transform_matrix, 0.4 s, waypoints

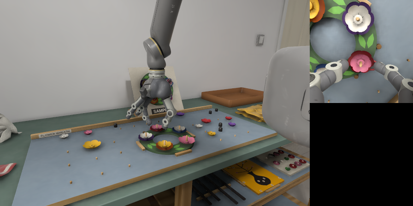R 614 -60 65, 0 0 -100, 94 34 0, 49, tips 0 -37 176, 30 120 161, 0 35 178, -30 118 163. Base. Camera 79 352 327, 77 -58 -27, -60 -80 0
matrix: -0.342 0.940 0.000 0.614 0.940 0.342 -0.001 -0.060 -0.001 -0.001 -1.000 0.065; gripper: 0.049; thumb: 0.000 -0.037 0.176; index: 0.030 0.120 0.161; middle: 0.000 0.035 0.178; ring: -0.030 0.118 0.163
base: 0.000 0.000 0.000

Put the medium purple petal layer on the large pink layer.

matrix: -0.573 0.820 0.002 0.628 0.820 0.573 -0.001 -0.094 -0.002 0.001 -1.000 0.100; index: 0.030 0.124 0.157; middle: 0.000 0.034 0.178; ring: -0.030 0.124 0.157
